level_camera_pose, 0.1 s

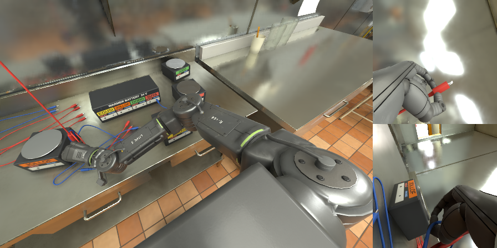R -413 459 230, -60 61 51, -77 -61 -18, 0, tips 14 34 90, 16 42 91, 5 38 53, -9 36 47, -18 35 43. L -336 -377 285, 50 -46 73, 86 19 -47, 2, tips 17 -29 90, 16 -49 92, 5 -38 53, -8 -36 47, -18 -35 43. Base. Head -30 51. Camera 555, 0 78 62, 100 0 0
R397615308440561551423439482000t500500500i500500500m500500500r500500500l500500500 L416406321550454573586519453002t500500500i500500500m500500500r500500500l500500500 B500500500 E500500

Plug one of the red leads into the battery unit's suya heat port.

Rt501508496i502493495 L416406321551455573586519453000t501492497i501508496
